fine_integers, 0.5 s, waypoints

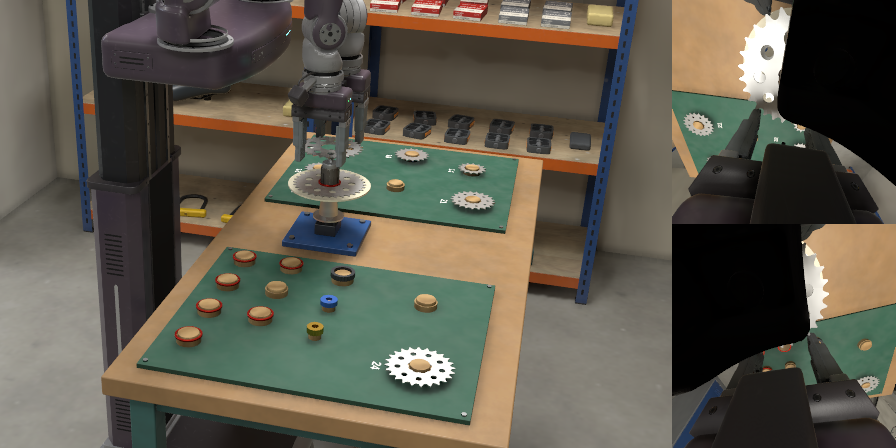R 288 -185 177, 1 -1 -100, 100 -4 1, 64. L 293 -61 176, -1 2 -100, -100 4 1, 64. Base. Camera 667 -1740 793, -20 88 -42, 97 24 4
28752,-18469,17683,22606,21613,-30,6389,29306,-6079,17574,-21661,22592,305,6383,0,0,0

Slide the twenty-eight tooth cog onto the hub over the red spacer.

29284,-17984,17452,21869,22689,371,6196,29225,-6727,17858,-22514,21639,126,6161,-2,18,2
